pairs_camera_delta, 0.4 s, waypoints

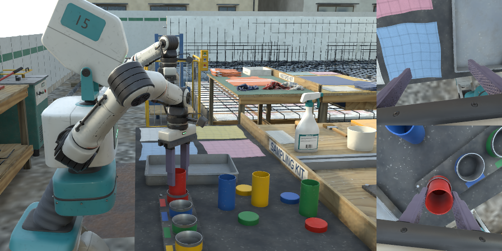R -32 166 1260, 0 97 24, -62 19 -76, 53. L -77 -75 1652, 0 97 24, 12 24 -96, 128. Base. Camera 558, 0 -97 -24

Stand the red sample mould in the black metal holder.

R: position x=+0 y=+7 z=+2 rotation rx=+0.0 ry=-0.3 rz=-0.2 grip=-3 | L: position x=+0 y=+0 z=+0 | base forward=+0 left=+0 turn_left=+0.0
